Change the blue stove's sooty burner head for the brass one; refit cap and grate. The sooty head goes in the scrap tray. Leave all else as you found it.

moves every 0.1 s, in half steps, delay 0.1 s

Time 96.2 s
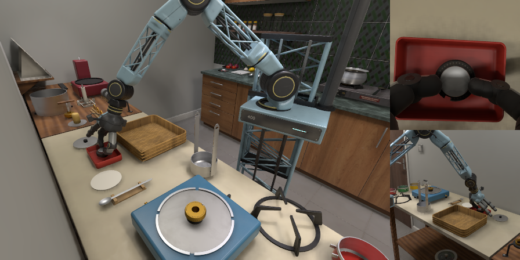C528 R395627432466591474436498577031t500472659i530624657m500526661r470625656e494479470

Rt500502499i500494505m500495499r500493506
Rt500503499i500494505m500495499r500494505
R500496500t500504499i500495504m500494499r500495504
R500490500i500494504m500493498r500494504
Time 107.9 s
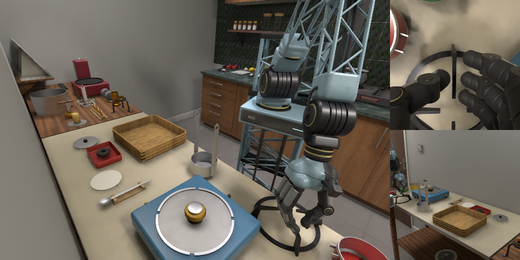C528 R568616337491597476401494514011t500483675i530517678m500517677r470516677e588449411

R500516500e504510484
R500514500r500501500e503508486
R500514500e501508486
R500516500t500501500i500499500m500498500r500498500e500508485
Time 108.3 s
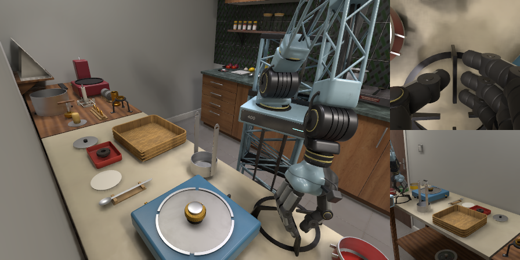C528 R568619337490596476401493515014t500481676i530518678m500518678r470517678e589451408

R500516500t500505500i500496500m500495500r500495500e499508487
R500514502m500495500e499508487
Rt500505500i500495500m500494500r500495500e500504494
R500502500t500505500i500495500m500494500r500499500
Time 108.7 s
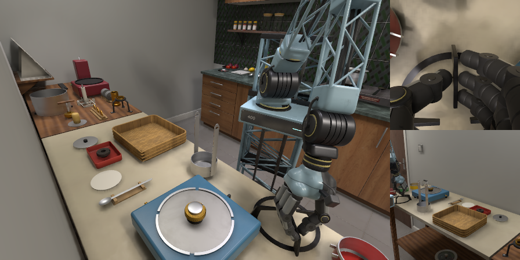C528 R568622337490596476401493515006t500485676i530514678m500514678r470514678e589452405

Rt500505500i500495500m500499500
Rt500499500i500495500
Rt500505498i500498499m500495498r500495499
Rt500514493i500493497m500489496r500490497
Rt500524488i500489495m500485494r500487495
Rt500525486i500488494m500485493r500487494
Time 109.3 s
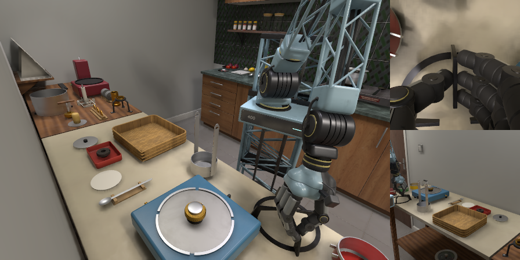C528 R568622337490596476401493515001t500487676i530510678m500511678r470511678e589452405

Rt500525487r500487494
hold
R500496502i500488495m500485494
R500480502
R500458500
R500432500
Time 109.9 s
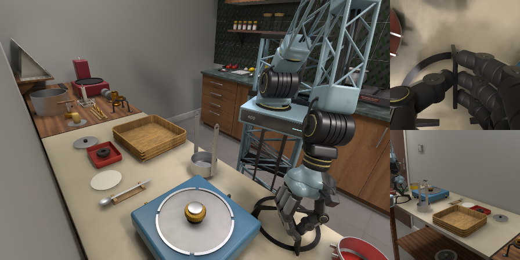C528 R568621337490596476401493515000t500488675i530510677m500511678r470511678e589452406

R498412500502498499500
R490400499504498499500
R476400496
R451416490504500501500
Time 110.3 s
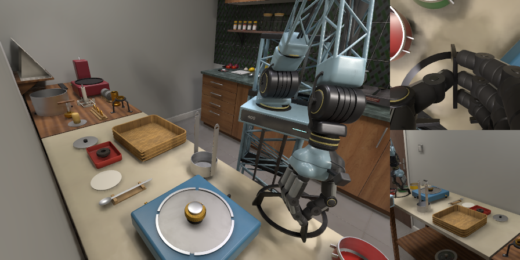C528 R568604337490597476401493514000t500488675i530510677m500511678r470511678e589444421

R423438485506500500500
R406462480
R400480481504498499500
R397488482504498501500
